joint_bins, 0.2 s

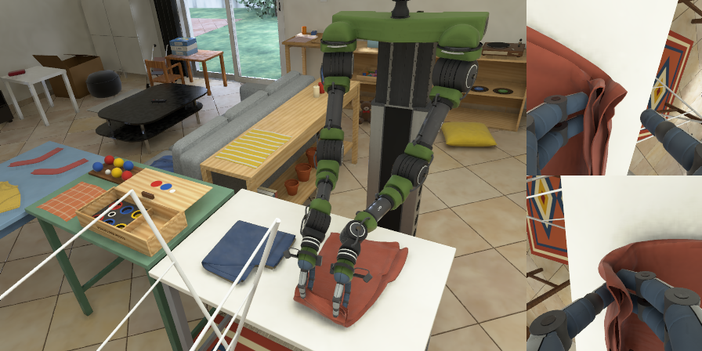R joints -17 39 44 -24 -16 -154, 821 -22 849, 46 8 -89, -87 -15 -47, 0, tips 0 -5 145, 12 10 148, -12 11 148. L joints -14 36 47 -62 -24 -113, 825 100 847, 52 7 -85, 84 12 53, 48, tips 0 33 146, 12 -32 147, -12 -32 147. Torso joints 623. Base. Camera 1599 426 1852, -69 -50 -52, -53 84 -9

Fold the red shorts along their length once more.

128 128 128 128 128 128 0 128 128 128 128 128 128 128 128 128 129 127 130 131 128 125 93 128 128 128 128 129 128 128 128 128 128 128 128 128
